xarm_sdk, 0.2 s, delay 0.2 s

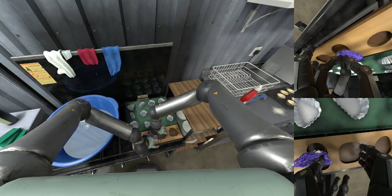R 403 -101 737, 3 -15 -99, 18 -97 16, 87, tips 0 -54 145, 23 50 147, 0 50 147, -23 50 147. L 371 -33 750, 44 -24 -86, 49 87 1, 0, tips 0 8 145, 23 -77 145, 0 -6 148, -23 -77 145. Base. Head -2 50. Camera 131 -3 1518, 64 -2 -77, -3 -100 0
right.set_servo_cartesian([403.5, -101.3, 737.1, 171.0, -0.2, 10.4])
right.set_gripper_position(585)
right.move_thumb(0.0, -54.3, 144.5)
right.move_index(23.0, 50.0, 146.8)
right.move_middle(0.0, 50.3, 146.8)
right.move_ring(-23.0, 49.9, 146.9)
left.set_servo_cartesian([371.3, -33.3, 749.7, 179.4, 30.3, 150.2])
left.set_gripper_position(0)
left.move_thumb(0.0, 8.2, 145.0)
left.move_index(23.0, -77.2, 145.1)
left.move_middle(0.0, -6.3, 147.8)
left.move_ring(-23.0, -77.1, 145.1)
base.move(0.0, 0.0, 0.0)
head.move(-1.9, 50.1)

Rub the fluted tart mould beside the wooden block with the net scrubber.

right.set_servo_cartesian([398.6, -76.7, 734.4, 170.1, 0.0, 10.5])
right.set_gripper_position(584)
right.move_thumb(0.0, -53.2, 144.9)
right.move_index(23.0, 50.3, 146.7)
right.move_middle(0.0, 51.0, 146.7)
right.move_ring(-23.0, 50.2, 146.9)
left.set_servo_cartesian([367.1, -10.8, 749.7, 179.4, 30.4, 150.2])
left.move_thumb(0.0, -21.6, 126.1)
left.move_index(23.0, -77.2, 145.0)
left.move_middle(0.0, 38.7, 112.2)
left.move_ring(-23.0, -77.2, 145.1)
base.move(0.0, -0.1, 0.0)
